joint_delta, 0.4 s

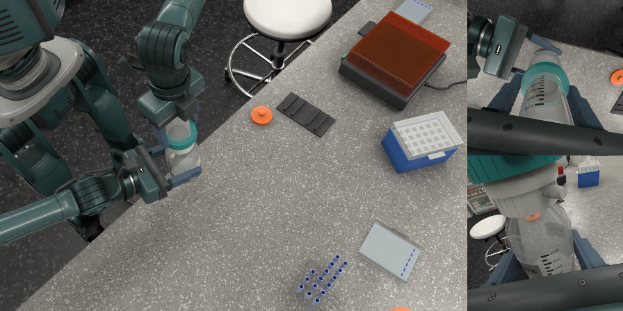R joints 48 46 -83 108 -103 1 -23, 454 -5 992, 42 87 -25, 90 -43 1, 68. L joints 99 13 -94 89 -81 87 -116, 449 -9 1106, 1 -2 -100, 19 98 -1, 66. Torso joints 498. Base. Camera 746 -326 1743, -24 44 -87, 86 51 2

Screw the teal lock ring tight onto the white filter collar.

R488501520499498503492490 L495502495509492502449491 B500500500
